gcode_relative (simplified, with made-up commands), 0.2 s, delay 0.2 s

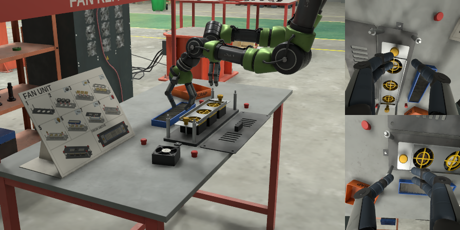R 576 -171 148, 1 0 -100, -18 98 0, 37, tips 0 -28 145, 12 27 147, -12 27 147. L 575 172 135, 1 0 -100, 100 9 1, 38, tips 0 28 146, 12 -27 147, -12 -27 147. Base. Camera -161 1618 647, 45 -83 -32, -88 -47 -1

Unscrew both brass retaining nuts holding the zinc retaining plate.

T1 G91 G1 X3.3 Y-0.1 Z-1.9 A0.0 B0.2 C0.0 S37.9
T2 G91 G1 X3.3 Y-0.1 Z-1.9 A0.0 B0.0 C0.0 S37.9
M100 (base) -2.5 0.2 0.0
